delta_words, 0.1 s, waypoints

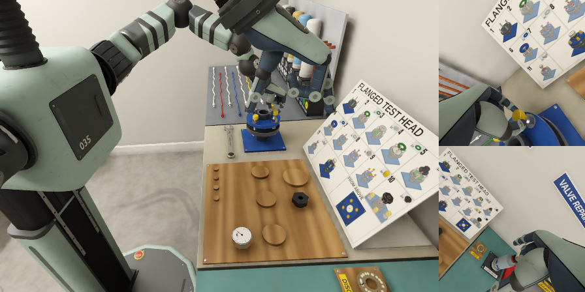R 80 146 277, -1 100 0, 99 1 -12, 61, tips 13 -11 103, 13 89 104, 5 37 62, -9 34 56. L 177 428 780, 0 100 0, -96 0 -27, 7, tips 13 -25 104, 13 -52 105, 5 -38 53, -8 -35 47. Base. Camera 573, -4 59 81, 100 6 0

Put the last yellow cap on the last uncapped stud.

R near 1 close 1t500500500i500499501m500500501r500500500 L left 1 down 8 tipaway 0 close 7t501487496i502513496m500500500r500501501 B500500500
